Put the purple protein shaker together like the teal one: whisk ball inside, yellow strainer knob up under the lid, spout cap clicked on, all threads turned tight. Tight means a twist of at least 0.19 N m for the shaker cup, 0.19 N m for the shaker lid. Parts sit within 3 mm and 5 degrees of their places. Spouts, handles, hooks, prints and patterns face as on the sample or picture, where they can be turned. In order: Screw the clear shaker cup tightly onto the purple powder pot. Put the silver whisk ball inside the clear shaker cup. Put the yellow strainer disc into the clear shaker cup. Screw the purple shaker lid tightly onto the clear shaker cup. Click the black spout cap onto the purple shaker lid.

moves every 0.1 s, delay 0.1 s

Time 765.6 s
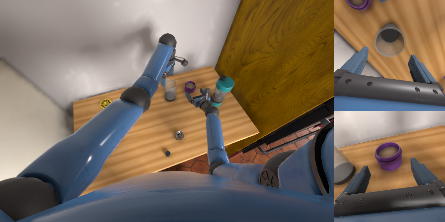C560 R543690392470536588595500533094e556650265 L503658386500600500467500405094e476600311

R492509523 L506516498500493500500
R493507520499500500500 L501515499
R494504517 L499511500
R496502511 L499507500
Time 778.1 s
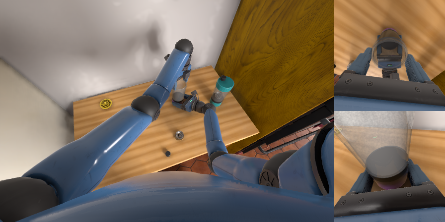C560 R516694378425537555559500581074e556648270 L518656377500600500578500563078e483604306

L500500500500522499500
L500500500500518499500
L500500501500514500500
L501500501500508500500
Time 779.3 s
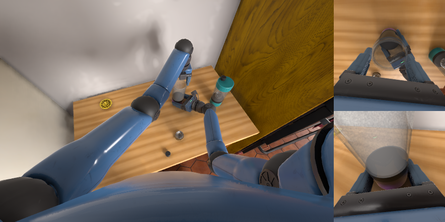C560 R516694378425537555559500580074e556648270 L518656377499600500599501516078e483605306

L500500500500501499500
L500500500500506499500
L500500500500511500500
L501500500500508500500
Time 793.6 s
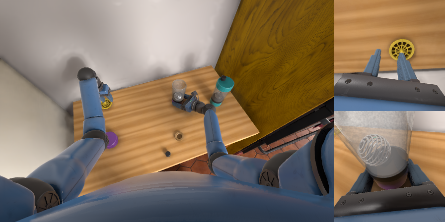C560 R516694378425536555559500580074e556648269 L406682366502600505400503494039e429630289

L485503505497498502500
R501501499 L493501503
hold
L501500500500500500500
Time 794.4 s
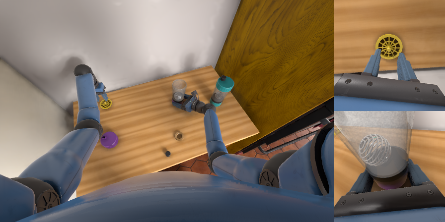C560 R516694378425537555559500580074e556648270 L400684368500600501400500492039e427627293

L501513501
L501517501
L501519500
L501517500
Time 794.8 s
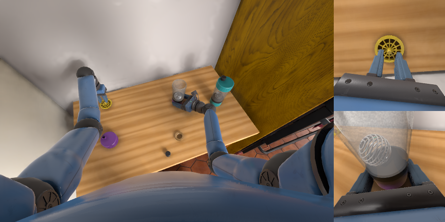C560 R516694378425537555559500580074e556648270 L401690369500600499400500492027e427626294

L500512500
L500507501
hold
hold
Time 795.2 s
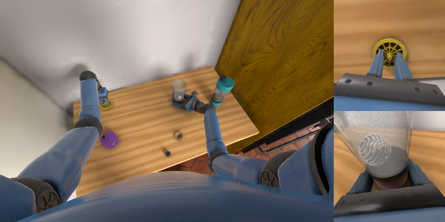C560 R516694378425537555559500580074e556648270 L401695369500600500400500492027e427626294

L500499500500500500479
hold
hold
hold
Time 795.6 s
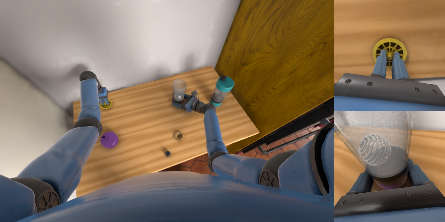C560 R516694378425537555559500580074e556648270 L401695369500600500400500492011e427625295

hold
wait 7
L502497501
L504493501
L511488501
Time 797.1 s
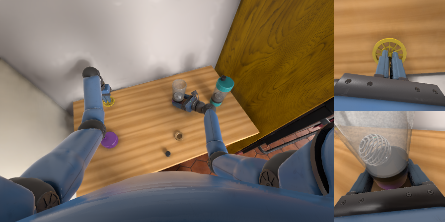C560 R516694378425537555559500580074e556648270 L409687370500600500400500492010e431628293

L551472503
L553472503
L553472503
L552473503
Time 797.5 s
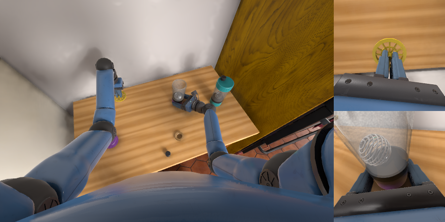C560 R516694378425537555559500580074e556648270 L434673371500600500400500492010e443629294

L552472503
L553472504503500499500
L553472503506500499500
L552472503507500498500
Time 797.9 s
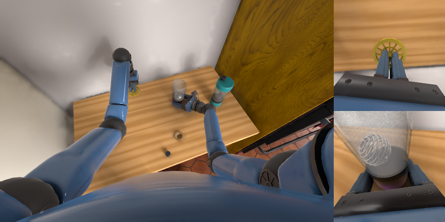C560 R516694378425537555559500580074e556648270 L457661373500600503400501492010e453628296

L552472503508500497500
L552472503508500497500
L552473503507500497500
L552476503
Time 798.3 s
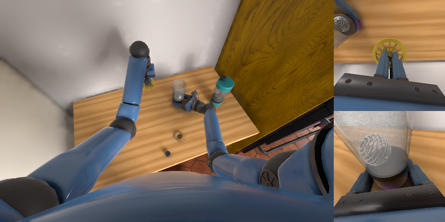C560 R516694378425537555559500580074e556648270 L481648375504599515400505492010e464625296

L551481503499501498500
L547491503492501501500
L542499503487500504500
L538504502488500504500
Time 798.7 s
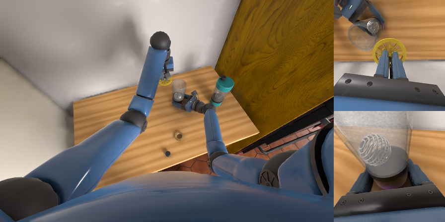C560 R516694378425537555559500580074e556648270 L500642376504599511400505492010e472617301

L535510501493500502500
L530513501
L521510501
L512506501
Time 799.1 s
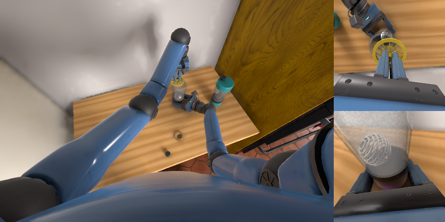C560 R516694378425537555559500580074e556648270 L516646377500600499400500492010e483603307

L505503501
hold
hold
hold
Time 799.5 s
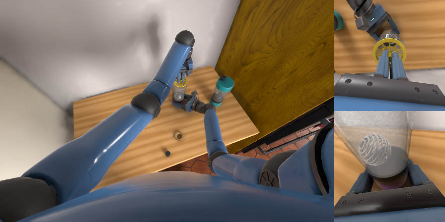C560 R516694378425536555559500580074e556648270 L519648377500600499400500492010e484602307

L499502500
L499505500
L499508500
L500510499
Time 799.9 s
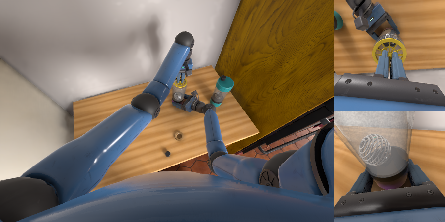C560 R516694378425536555559500580074e556648270 L518649377500600499400500492010e483603307

L500509499
L500508500
L500506500
L500504500
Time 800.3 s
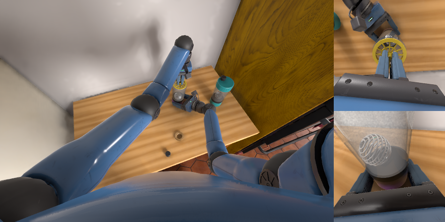C560 R516694378425537555559500580074e556648270 L518653377500600499400500492010e483604306

hold
hold
L500500500
hold
hold
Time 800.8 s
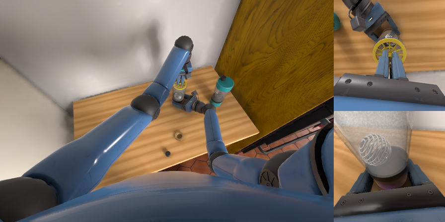C560 R516694378425536555559500580074e556648270 L518653377500600499400500492010e483604306

hold
L500500500500500500516
hold
hold
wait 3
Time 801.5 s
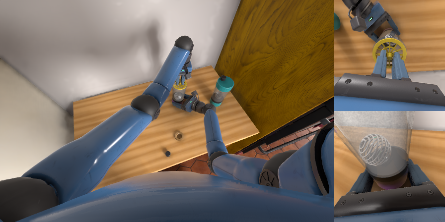C560 R516694378425536555559500581074e556648270 L518653377500600499400500492024e483604306

L500499500
L500497500
L497494499500499500500
L492491495500497500500
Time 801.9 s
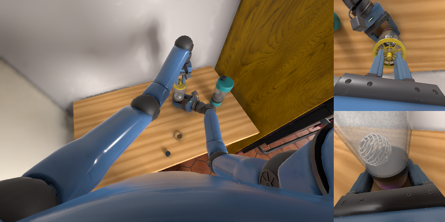C560 R516694378425536555559500581074e556648270 L518652377500600499400500492026e483604306

L486490491502494500524
L478491487505491499500
L472493482507490497500
L466499478510488495500
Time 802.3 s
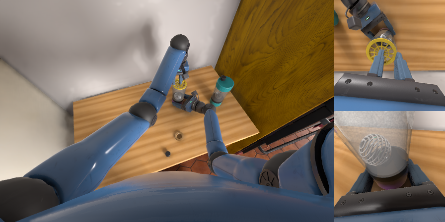C560 R516694378425536555559500581074e556648270 L511648372502600505402503481037e477618299

L462504476513485494500
L459508474512484495500
L455512472508483496500
L452515470505482496500
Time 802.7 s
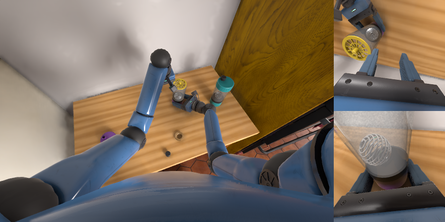C560 R516694378425536555559500580074e556648270 L494650361506597523409515462050e465637281

L452516469503481497500
L452517469501481498500
L451517470500481498500
L451516470499481499500
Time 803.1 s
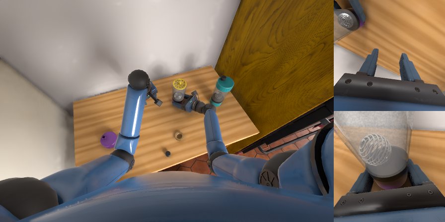C560 R516694378425536555559500580074e556648270 L473657347504596529424522439050e454646264

L452516470499482499500
L452517470499482499500
L452517469498481499500
L452516469496481499500
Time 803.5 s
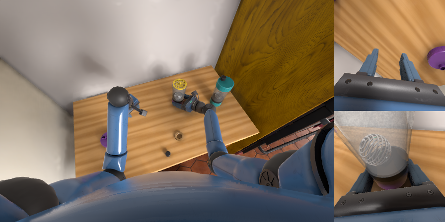C560 R516694378425536555559500581074e556648270 L452664333498596528444522420050e448651247

L452516470495481499500
L452516470495481499500
L453515471494482498500
L457514473494483498500
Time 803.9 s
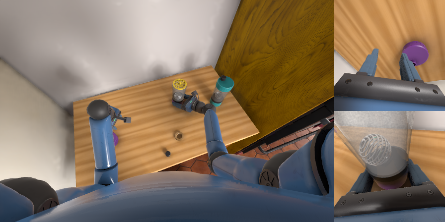C560 R516694378425536555559500581074e556648270 L434670321494597522467519407050e447651239

L463513477495486498500
L471510483497489498500
L481506488499492499500
L490504493
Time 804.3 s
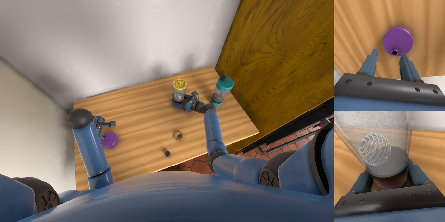C560 R516694378425536555559500581074e556648270 L417676309495599514490513401050e448652234

L496501498500499501500
hold
L500500501
hold
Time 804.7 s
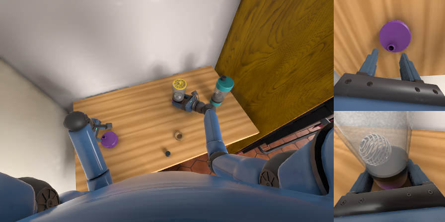C560 R516694378425536555559500581074e556648270 L415676308494599514492513401050e448652234

L500502500499500499486
L500506501498500499500
L500512501496500498500
L500517501494500497500
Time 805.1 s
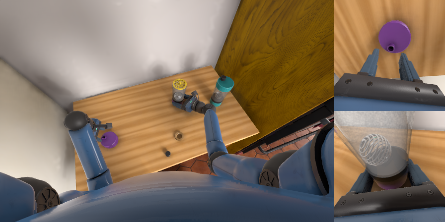C560 R516694378425536555559500580074e556648270 L415678308495599512492511401036e448652235

L500520500493500497500
L500519500494500498500
L500515501495500499500
L500510500497500499500
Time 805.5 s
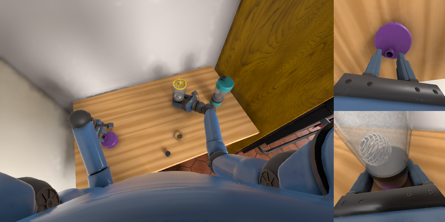C560 R516694378425536555559500581074e556648270 L415686308499600503493503400036e447651237

L501506500
hold
L500500500
L500500500500500500474
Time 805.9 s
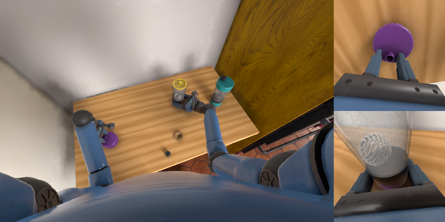C560 R516694378425536555559500581074e556648270 L415689308500600500493500400036e446651238

L500500500
hold
hold
hold
hold
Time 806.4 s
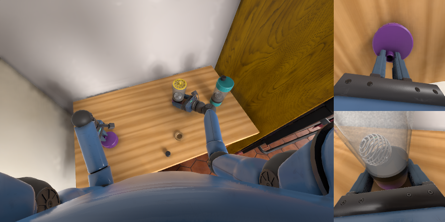C560 R516694378425536555559500581074e556648270 L415689308500600500493500400019e446651238

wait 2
L501497501
L503493502500499500500
L509487506503497500500
L517482511506496501500
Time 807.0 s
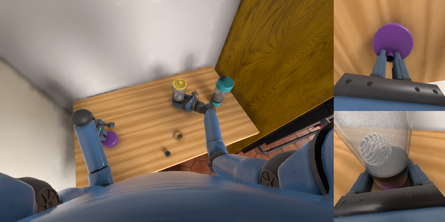C560 R516694378425536555559500581074e556648270 L416687309500600501494501400019e446651238

L526476517508494501500
L534472521511491500500
L540471525512490498500
L543471527512489496500
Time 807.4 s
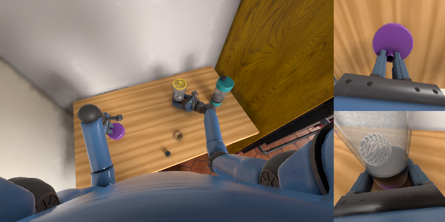C560 R516694378425536555559500580074e556648270 L428676317498599515505515401019e447651238

L544470529511489494500
L545470529510489493500
L545470528509489492500
L545470529508489491500
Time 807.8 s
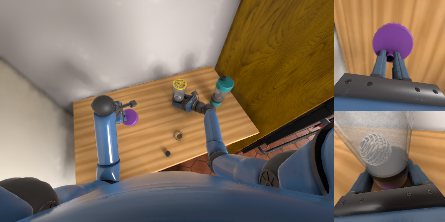C560 R516694378425536555559500580074e556648270 L450661331502595532526531408019e448651247

L544470529506490491500
L544470529504490491500
L544470529504490490500
L544470528503491490500
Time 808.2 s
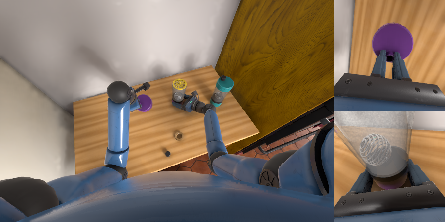C560 R516694378425536555559500580074e556648270 L470648344509591540544533416019e453647262

L544469528502491490500
L544470528502490490500
L545473528500490491500
L544478528496490493500
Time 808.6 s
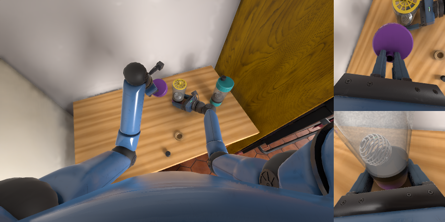C560 R516694378425536555559500580074e556648270 L489635357516589544560526425019e462639278

L544488528492490495500
L543499527488491498500
L537508524485492501500
L530513520484492503500
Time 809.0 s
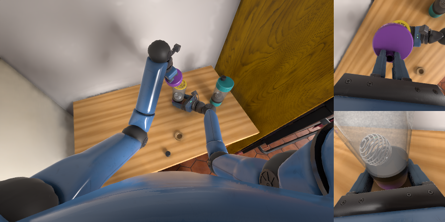C560 R516694378425536555559500580074e556648270 L507633369513595530571512431019e474625293

L521512514486494504500
L513509508489497504500
L505505504494499502500
L501501501
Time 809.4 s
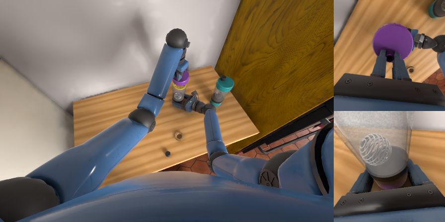C560 R516694378425536555559500580074e556648270 L514637373507599514575504434019e479616300

hold
hold
L500503500499500501500
L500507500497500502500
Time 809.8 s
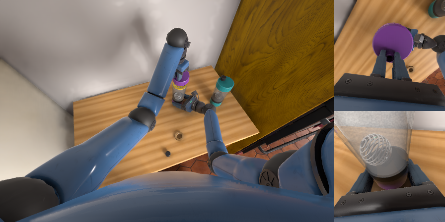C560 R516694378425536555559500580074e556648270 L514638373506599513575504434019e479615300

L500511500494501504500
L499513500491501505500
L499513500492501504500
L500512500495501502500
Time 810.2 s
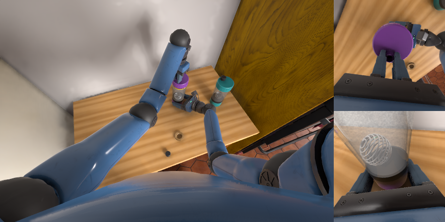C560 R516694378425536555559500580074e556648270 L514643373501600503574501433019e481611303

L500510500498500501500
L500507500
L500505500
L500503500
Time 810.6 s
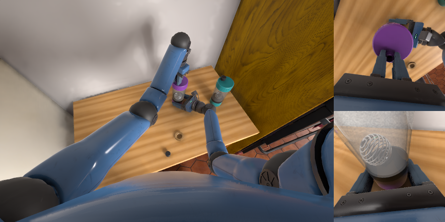C560 R516694378425536555559500580074e556648270 L514647373500600500574501433019e481610303

hold
hold
L499502502500511500500
L498501504500523500500
R499501500 L497501507500536500500
